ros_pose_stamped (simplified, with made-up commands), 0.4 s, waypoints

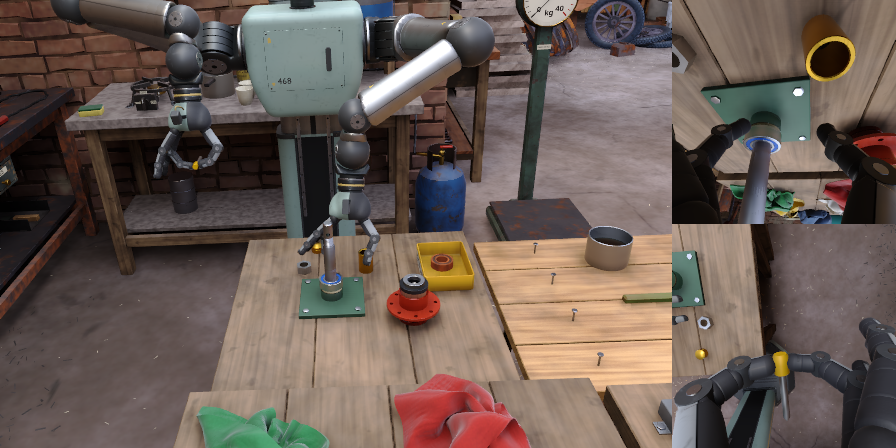R 436 -245 1040, 28 0 -96, -1 -100 -1, 8, tips 0 -16 128, 23 78 145, 0 9 131, -23 78 145. L 533 86 852, 37 -8 -93, 23 97 0, 65, tips 0 42 145, 23 -102 129, 0 -41 147, -23 -101 130. Base. Camera 1661 84 1544, -88 -2 -47, 1 100 -5
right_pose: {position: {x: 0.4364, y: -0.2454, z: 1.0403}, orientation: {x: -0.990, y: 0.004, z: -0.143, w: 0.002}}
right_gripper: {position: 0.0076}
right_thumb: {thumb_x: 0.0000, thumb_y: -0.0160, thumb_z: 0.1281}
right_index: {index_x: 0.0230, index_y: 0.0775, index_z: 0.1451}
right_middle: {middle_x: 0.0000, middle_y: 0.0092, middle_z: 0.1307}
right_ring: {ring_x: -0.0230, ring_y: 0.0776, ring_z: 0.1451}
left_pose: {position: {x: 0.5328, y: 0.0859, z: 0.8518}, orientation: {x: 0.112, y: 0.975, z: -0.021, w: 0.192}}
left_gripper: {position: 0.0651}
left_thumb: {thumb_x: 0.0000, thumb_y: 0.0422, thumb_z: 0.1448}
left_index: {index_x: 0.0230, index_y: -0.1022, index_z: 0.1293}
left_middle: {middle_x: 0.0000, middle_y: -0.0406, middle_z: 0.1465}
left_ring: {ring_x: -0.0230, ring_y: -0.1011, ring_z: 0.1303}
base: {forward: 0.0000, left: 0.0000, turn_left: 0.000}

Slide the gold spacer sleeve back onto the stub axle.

right_pose: {position: {x: 0.4365, y: -0.2453, z: 1.0405}, orientation: {x: -0.990, y: 0.003, z: -0.143, w: 0.002}}
right_gripper: {position: 0.0000}
right_thumb: {thumb_x: 0.0000, thumb_y: -0.0069, thumb_z: 0.1231}
right_index: {index_x: 0.0230, index_y: 0.0783, index_z: 0.1451}
right_middle: {middle_x: 0.0000, middle_y: -0.0057, middle_z: 0.1218}
right_ring: {ring_x: -0.0230, ring_y: 0.0783, ring_z: 0.1451}
left_pose: {position: {x: 0.4988, y: 0.1124, z: 0.8560}, orientation: {x: 0.114, y: 0.993, z: -0.005, w: 0.035}}
left_gripper: {position: 0.0657}
left_thumb: {thumb_x: 0.0000, thumb_y: 0.0426, thumb_z: 0.1448}
left_index: {index_x: 0.0230, index_y: -0.1019, index_z: 0.1305}
left_ring: {ring_x: -0.0230, ring_y: -0.1018, ring_z: 0.1293}
base: {forward: -0.0001, left: 0.0000, turn_left: 0.000}
